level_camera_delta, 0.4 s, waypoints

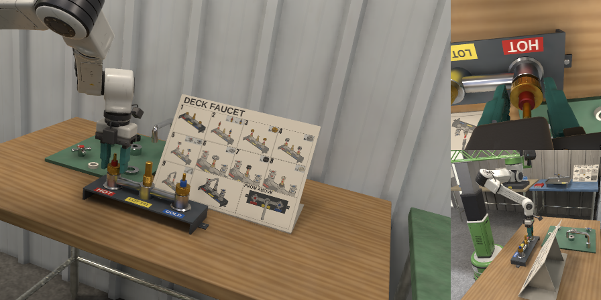R -227 508 1114, 0 100 0, -97 0 25, 43. Base. Camera 606, 5 35 93, 99 -14 0

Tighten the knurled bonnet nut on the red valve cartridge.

R500499500500500500462 B500500500
